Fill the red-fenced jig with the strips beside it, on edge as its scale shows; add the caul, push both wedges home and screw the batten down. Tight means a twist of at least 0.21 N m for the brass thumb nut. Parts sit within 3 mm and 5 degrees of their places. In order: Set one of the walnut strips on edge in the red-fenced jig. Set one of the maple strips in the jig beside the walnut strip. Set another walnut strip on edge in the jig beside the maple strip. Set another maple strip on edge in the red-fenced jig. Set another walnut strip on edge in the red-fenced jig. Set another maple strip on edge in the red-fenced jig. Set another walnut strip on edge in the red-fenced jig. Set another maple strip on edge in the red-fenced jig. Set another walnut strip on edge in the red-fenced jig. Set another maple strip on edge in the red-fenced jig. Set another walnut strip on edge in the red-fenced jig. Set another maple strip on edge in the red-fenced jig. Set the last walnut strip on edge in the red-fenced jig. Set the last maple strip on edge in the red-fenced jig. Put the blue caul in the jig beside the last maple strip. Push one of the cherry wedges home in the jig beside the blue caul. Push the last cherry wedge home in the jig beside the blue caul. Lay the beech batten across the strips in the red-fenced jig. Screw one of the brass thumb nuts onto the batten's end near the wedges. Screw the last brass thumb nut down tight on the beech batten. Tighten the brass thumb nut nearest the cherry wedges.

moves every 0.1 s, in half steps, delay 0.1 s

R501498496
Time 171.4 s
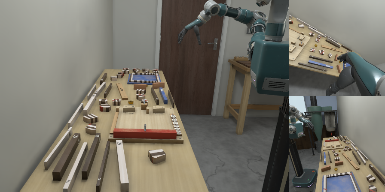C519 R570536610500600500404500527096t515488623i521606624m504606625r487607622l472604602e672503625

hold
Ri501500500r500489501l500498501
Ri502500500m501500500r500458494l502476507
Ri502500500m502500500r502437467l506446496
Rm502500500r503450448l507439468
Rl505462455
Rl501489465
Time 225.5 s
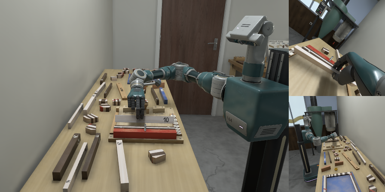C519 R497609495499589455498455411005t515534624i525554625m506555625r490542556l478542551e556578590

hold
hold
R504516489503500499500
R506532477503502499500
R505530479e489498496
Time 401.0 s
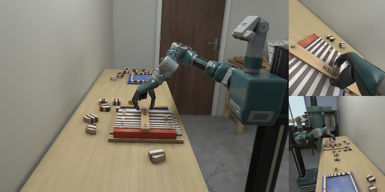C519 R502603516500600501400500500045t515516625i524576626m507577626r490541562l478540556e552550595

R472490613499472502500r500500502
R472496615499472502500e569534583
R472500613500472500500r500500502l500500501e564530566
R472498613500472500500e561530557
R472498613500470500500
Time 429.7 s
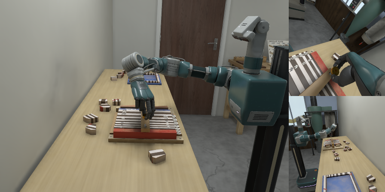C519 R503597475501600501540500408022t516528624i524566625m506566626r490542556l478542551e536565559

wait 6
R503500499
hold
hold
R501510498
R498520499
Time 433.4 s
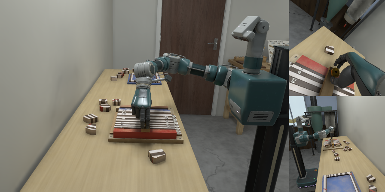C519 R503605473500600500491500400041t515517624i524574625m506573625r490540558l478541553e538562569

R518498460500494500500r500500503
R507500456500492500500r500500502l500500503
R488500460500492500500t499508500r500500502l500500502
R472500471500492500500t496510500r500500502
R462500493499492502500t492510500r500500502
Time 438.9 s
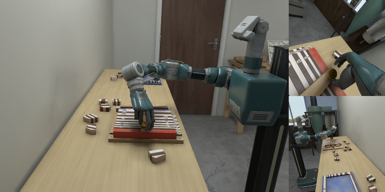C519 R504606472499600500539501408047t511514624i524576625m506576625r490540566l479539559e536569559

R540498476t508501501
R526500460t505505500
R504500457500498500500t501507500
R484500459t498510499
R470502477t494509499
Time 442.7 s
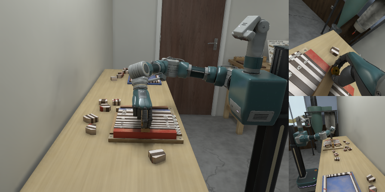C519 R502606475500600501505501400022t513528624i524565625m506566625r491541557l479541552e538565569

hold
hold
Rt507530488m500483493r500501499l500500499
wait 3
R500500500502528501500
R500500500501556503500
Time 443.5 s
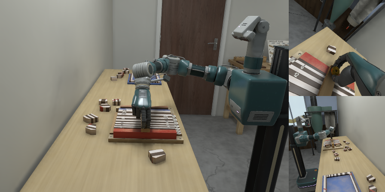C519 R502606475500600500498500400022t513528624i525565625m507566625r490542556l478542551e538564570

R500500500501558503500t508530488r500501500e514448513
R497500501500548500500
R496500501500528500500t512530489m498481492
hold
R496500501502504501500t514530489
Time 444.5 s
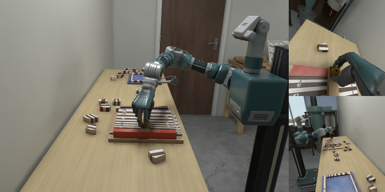C519 R503606475500600500458500409021t512529624i526564625m506566625r490543556l478542551e541554573

R497500501502522501500
R497500501502538501500i496486495
R497498501501528503500
hold
R497500501500506500500
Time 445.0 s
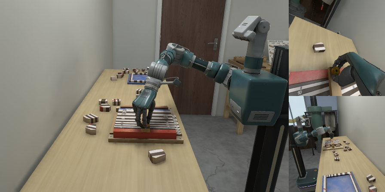C519 R503606475500600500443500418021t513529624i526564625m505566625r490543556l478542551e542550572

Rt513530488i495486495
hold
R497498501502502501500
hold
hold
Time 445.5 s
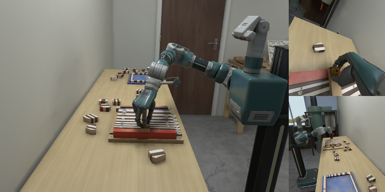C519 R503606475500600500443500418021t514529624i525564625m505566625r490543556l478542551e542550572

R497498501502520501500e506476489
R497498501502536501500
R497498501501528503500
hold
Rt514531487
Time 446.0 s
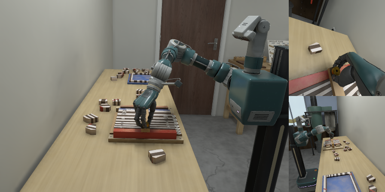C519 R503606474499600500431499427021t513529624i525564625m505567625r490543556l478542551e543545570

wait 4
Rt508516496i497493498m500491497
R497498501t499500500i500499500m500499500
Rt500499500i500501500m500501500
Rt501499500i500502500m500501500
Rt501499500i500501500m500502500
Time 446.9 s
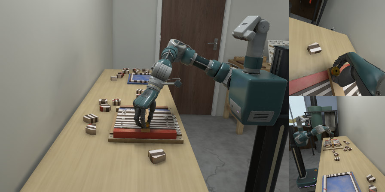C519 R503606475499600500430499428025t513526625i526566626m505568626r490543556l478542551e544545570

R500496500t500498500i500501500m500503500
R501492498t501491500i499508500m500508500r500498503l500499503
R502484501i499510500m501508500r500497504
R502474518500496500500i498507500m501504500r500498507l501498506
R503470541500488500500t501498500i499502500l500499503
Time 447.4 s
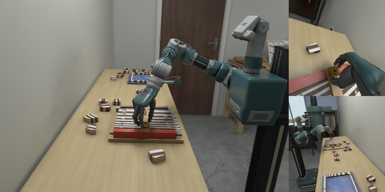C519 R502602477499600500431500428043t514518625i525576626m506577626r490540560l478540554e544544572

R503480577500478500500r500499503l500500503e519518576
R502492606500470500500r500500502l500500502e527534600
R502498623500464500500r500500502e535548609
R504500624501464498500r500500502e540550600
R503500621501464498500l501500501
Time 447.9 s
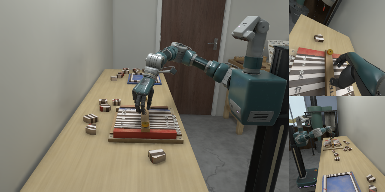C519 R503600505499600500453499412043t515518625i524576626m506576626r490540565l478540558e553553598

R501500621500464500500r500500501
R501500623500464500500
R502500623503464499500l500499501e541532552
R503498621503464499500e540524543
R503498615500466500500e530522531
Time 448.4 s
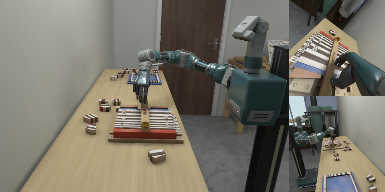C519 R503600539499600500485499401043t515518625i524576626m506576626r490540566l479539559e564564615

R502502594500472500500e522520522
R502506564503480499500e509510510
R502504532503488499500
R501500511
hold
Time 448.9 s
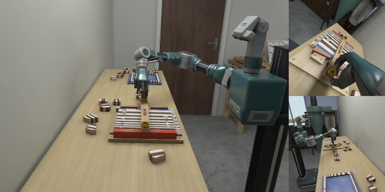C519 R503601555499600499501499400043t515518625i524576626m506576626r490540566l479539560e568566619

hold
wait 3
R503510497t500506500i500494500m500494500
R505520497502500501500
R505522497t500505500i500494500m500494500
R503518497t500505500i500494500m500494500
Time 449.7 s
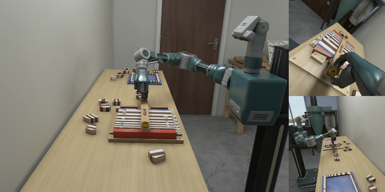C519 R503604555500600500501500400033t515522625i524571626m506571626r490540566l479539560e568568619

R501512498t500505500i500494500m500494500
Rt500505500i500494500m500494500
R503500499t500502499i499498499m500499499
Rt501513497i498493498m500494497r500500499l500501499
Rt503525492i498488496m500489495r500500497l501500497
Rt504531488i498484494m500485493l501500497
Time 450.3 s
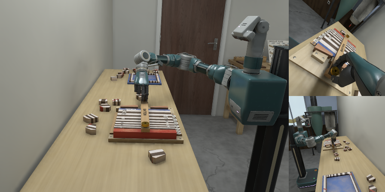C519 R503606555499600500501500400024t514527624i524566626m506565625r490540565l478539559e568568619

Ri498483495r500500497l501501497
Rt504527490i497484495m499486494r500500497l501501497
Rt504521493i498487496m499489496r500500497
Rr500500497l500500498
R503498497500504500500t505526491i498485495m500487495r500500497l500500498
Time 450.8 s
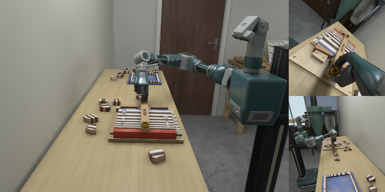C519 R503606555500600500501500400022t514528624i524566625m506565625r491540561l479540554e568568619

R503498499500530500500t505529489i497484495m500485494l500500498
R504498499500556500500t505526491i497486496m499487495r500501498l500501498
R504496499502566501500t507529489i497484495m499485494e543488527
R503496499502568501500t509530488m499484493
R501498498500564500500t509530489r499501499l500501499
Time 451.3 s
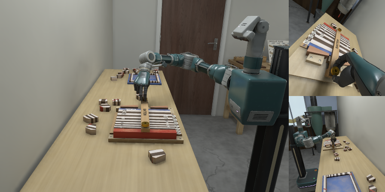C519 R503606555500600500468500405022t511528624i525565625m506565625r491541557l479541552e574567624

R503496499500560500500i496484494
R503496499502558501500t510530488r499501499
R503498499501554503500
R503498499501548503500e508482501
R501496498500544500500t511531488r500502499
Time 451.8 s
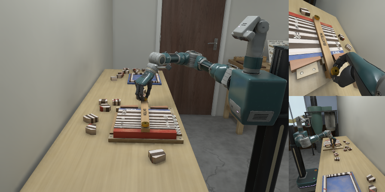C519 R504606555500600500420500440022t511528624i524565625m507566625r490542556l478542551e581564627

R501496498500542500500
R500496500502538501500
R499498502502524501500
hold
R499496504500504500500
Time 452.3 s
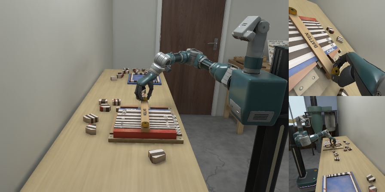C519 R504606554500600500407500464021t515528624i524563625m507566626r490543556l478542551e580562626

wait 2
Rt504516496i499493498m499491497
R501496504500502500500t499500500i500499500m500499500
Rt500499500i500501500m500501500
Rt500499500i499501500m500501500
Rt500498499i499501499m500501499
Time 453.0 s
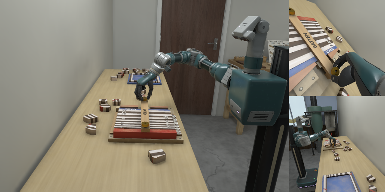C519 R504606554500600500406500466025t515526624i525565625m507568626r490543556l478542551e580562626

R502498501500500500500i499501499m500502499
Rt500492500i499507500m500508500r500498504l500499503
R501498498500494500500i499510500m500507500
R501498496500466500500i499509500r500498507l501498506
R501500496500436500500i500503500r500500504l500499503
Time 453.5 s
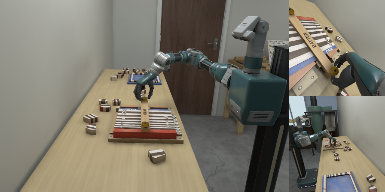C519 R503605555500600500408500461041t515519624i524575625m507575626r490541559l478541553e580562627

R503500499500422500500i500499500r500500504
R501498498498420499500l500500502
R501498498498418499500r500500502e473510487
R501500496500418500500r500500502
R501500496499418502500l501500502
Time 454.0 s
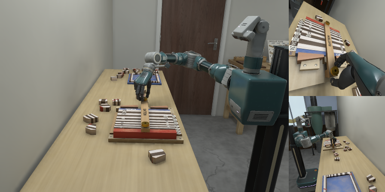C519 R503606555501600499450500413043t515517624i524576625m507576625r490541564l478540558e577566625

R501500498499424502500r500499501
R503498499500452500500
Rl500499501
hold
hold
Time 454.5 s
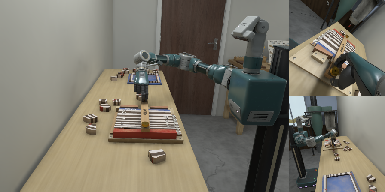C519 R503605555501600500500500400043t515517624i524576625m507576625r490540566l479539560e568568619

R501500498
hold
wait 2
R501500498499498502500t500505500i500495500m500495500
hold
R501502496501500503500i500495500m500495500
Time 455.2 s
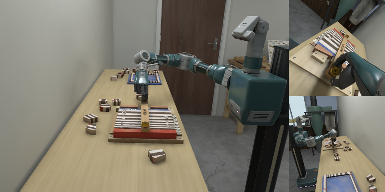C519 R503606555500600500501500400041t515518624i524575625m507575625r490540566l479539560e568568619

Rt500504500i500495500m500495500
R503500499t500504500i500495500m500495500
Rt500504500i500495500m500495500
Rt500504500i500495500m500495500
Rt500504500i499500500m500494500
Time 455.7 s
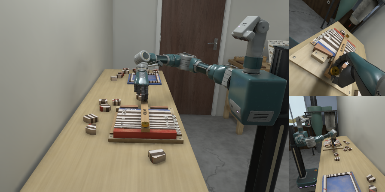C519 R503606555499600500501500400026t515525624i524567626m507566626r490540566l479539560e568568619

Rt501506499i499497499m499497499l500500499
Rt502517495i499491497m499493496r500500497l501500498
Rt502522493i499488497m499490495l501500497
Rr500500497
Ri498487497m500489496r500500497l501500497
Rr500500497
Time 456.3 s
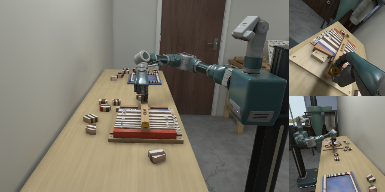C519 R503606555499600500501500400022t514528624i524566626m506564625r490540563l479539557e568568619

R503498497500504500500r500500497l501501497
R504498499500528500500e522496516
R504498499500554500500t503521493r500501497l500500498
R504498499502558501500t505523493i498488496m499489495l500500498
R503498499501550503500t509526491i498487495m499486494
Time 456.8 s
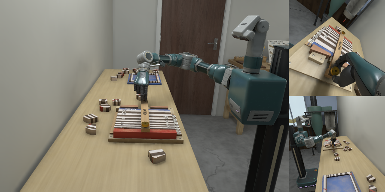C519 R503606555500600500475500403022t509528624i524564626m507565626r490540559l479539553e574567623

R501498498499530502500t513528490i497486495m499483493r499501498l500501499
Rt515530489m498483492
Rt516530489m498482492r500501499l500501499
Rt517530489i497486495r500502499l500501499
hold
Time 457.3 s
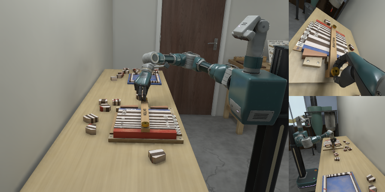C519 R504606555499600500459499409021t507528623i524563625m506565625r490542556l479541551e576567625

hold
Rt517531488l500501500
hold
Rt518531488
hold
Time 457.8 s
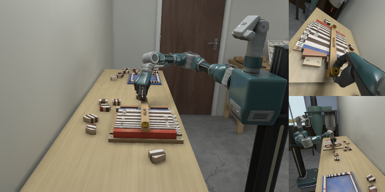C519 R503606555499600500459499409021t509528624i525564625m507565625r490543556l478542551e576567625

R503498499500506500500
R503498499502522501500t518531487i496484494e509488503
R503498499502538501500
R503498499500540500500
R503498499500534500500
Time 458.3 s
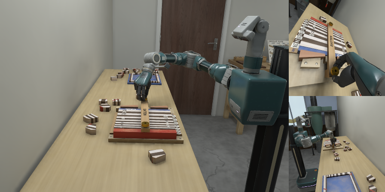C519 R503606555499600500444500417022t513528624i524565625m506564625r490543556l478542551e579565626

R503498497500522500500
hold
hold
Rt517532487m499484493
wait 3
R505498497500526500500
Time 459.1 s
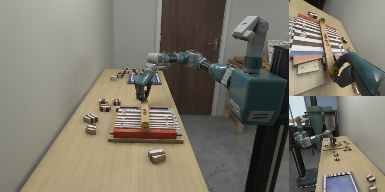C519 R503606555499600500435500424022t512527624i524565625m506564625r490543556l478542551e579565626

R505498497500546500500
R505498497500548500500
R501498503502542501500t506529488i498485495
R500498506502526501500t495517493i498486495m499481491
Rt489503500i499491497m500486494
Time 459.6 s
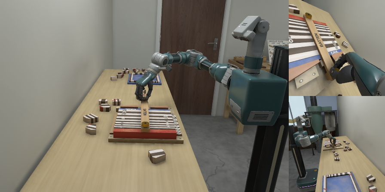C519 R503606553499600500415499447000t530551615i522559624m506563625r490543556l478542551e580563626

Rt489505499i499489496m500484493
hold
Rt490506498i499487496m499483493
Rm498482493
Rt490507497i498487495
R505498510t489508497i497486495m499481492
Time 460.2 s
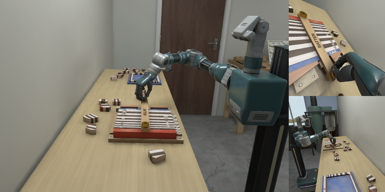C519 R503606553499600500413499451000t530552616i523558625m506562626r490543556l478542551e580563626

hold
hold
R504498512t493508496
R504496512t491499500i500493497m498489494r500499502l500499501e504494501
Rt491480506i501507500m499503498r500499504l501498505
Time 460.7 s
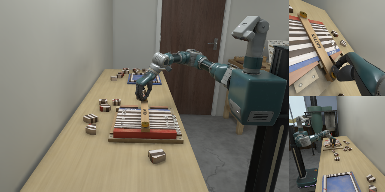C519 R503606553499600500413499451000t530552617i522557625m508562626r490543556l478542551e580563626

R506494513t489467508i501517501m500513499r500497507l501497506
Rt488463508i501516500m499514499r500498507l501498506
R501504509t486462505i500512500m499512499r500499505
R496506492500500500500t487478500i500504500m499504500r500500502
R496500480t495497500r500500502l500500501
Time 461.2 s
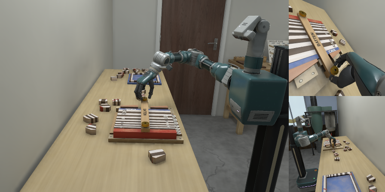C519 R504605556499600500412499452047t517514624i524575625m506577625r490540565l479539558e581562627

R499498483t499506500m500498500l500500501
Rt502508500
Rm500499500
Rt501502500
hold
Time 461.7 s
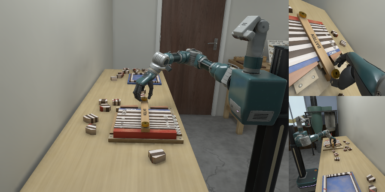C519 R503605553499600500413499451043t515517624i524576626m506576625r490540566l478539559e579562626

hold
R501500498
hold
hold
R503500497
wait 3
R504498508t500504500i500494500m500495500
R506498513
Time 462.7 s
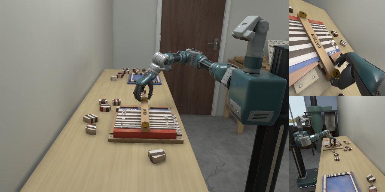C519 R503606553499600500413499451041t515518624i524574626m506575625r490540566l478539559e580562626

R506500508t500504500i500494500m500495500
Rt500504500i500494500m500495500
R501500498i500494500m500496500
Rt500504500i500499499m500495500
Rt500504500i500500499m500495500
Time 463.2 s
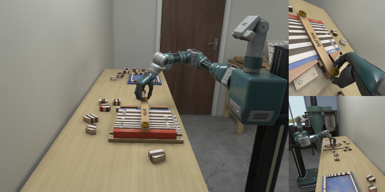C519 R503606554499600500413499451028t515524624i524567626m506567625r490540566l478539559e581563627

Rt500504500m501500500
Rt500504499i499497500m500498499
Rt501515496i499491498m500492497r500501498l501501498
Rt502525491i498485496m499485494r500500497
Rt502525491r500500497l501500497
Rt502519494i498489497m499490496r500500497l501500497
Rr500500497
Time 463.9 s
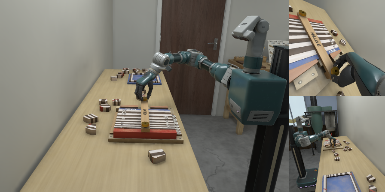C519 R504606555499600500413499451022t515528624i524566625m506565625r490540563l479539557e581563627

R503498499500504500500m500490496r500500497l500500498
R503500499500528500500r500500497l500500498
R503500499500554500500
R501500498500558500500r500501497l500501498e484480486
R501500498500548500500t505519494i498488497l500501498
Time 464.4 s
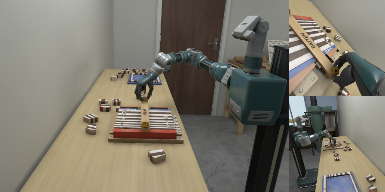C519 R504606555499600499402499480022t511528623i524565625m506565625r490540559l479540553e579560625

R501498498500530500500t508523492i498488496m500488495
Rt510526491i498487496m499487495r499501499l500501499
R503498499502502501500t511527490i498487495m499486494
Rt512527490i497487495r500501499l500501499
Rr500501499
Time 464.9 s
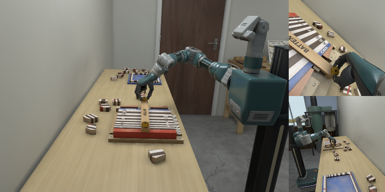C519 R504606555499600500400499493021t510529623i525564625m506565625r490542557l478541551e577559624

hold
Rt513527490i497486495r500501499
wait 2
R501498498500524500500t514527489
R501498498500542500500
R501498496500530500500t516528489
R503498497500512500500
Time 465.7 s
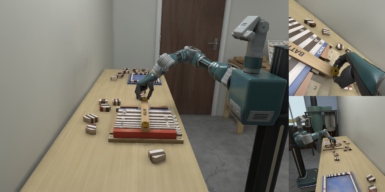C519 R504606555499600500401499511020t509529623i525565625m506564624r490543556l478542551e574557622

hold
Rt518528489i496484494m500488495
hold
hold
Rt520528489i496483494
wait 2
R501496492t510515496i499491497m500496498
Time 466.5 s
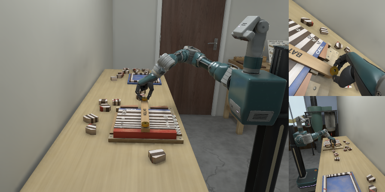C519 R504606556499600500401499512019t513529623i523566625m506559623r490543556l478542551e574557622

Rt496500500i501499500m500504502
Rt496499500i501500500m500505502
R501496490t498498499i501501500m500505501
Rt501499500i501502500m500504500
Rt502498500i500503500m500503500
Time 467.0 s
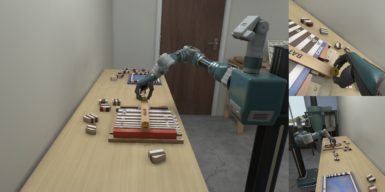C519 R503606555499600500401499513026t508525623i525568625m506566625r490543556l478542551e574557621

Rt504492500i500508500m500509500r500499504l500499503
R501500498500494500500t506491500i499507500m500511500
R503500499500464500500t505494501i499504500m500508500r500498507l501498506
R502500501500434500500m500502500r500499504l500499503
R502498501500420500500r500500504e537522527
